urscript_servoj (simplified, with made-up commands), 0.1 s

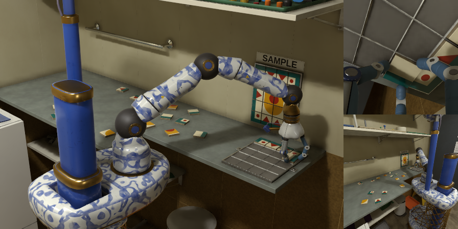R joints 21 51 -28 68 24 61 -52, 549 -359 24, 7 -7 -100, 100 6 7, 51, tips 0 -29 146, 32 19 147, -29 17 147. Torso joints 512. Base. Camera -815 -1154 838, 63 67 -39, 73 -68 1
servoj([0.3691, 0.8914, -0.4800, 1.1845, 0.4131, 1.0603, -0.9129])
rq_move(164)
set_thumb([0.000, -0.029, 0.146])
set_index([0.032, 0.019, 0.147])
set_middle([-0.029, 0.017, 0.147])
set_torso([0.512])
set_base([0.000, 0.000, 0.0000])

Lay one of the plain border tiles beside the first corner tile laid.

servoj([0.3823, 0.8961, -0.4708, 1.1719, 0.4193, 1.0778, -0.9243])
rq_move(166)
set_index([0.033, 0.020, 0.147])
set_middle([-0.029, 0.018, 0.147])
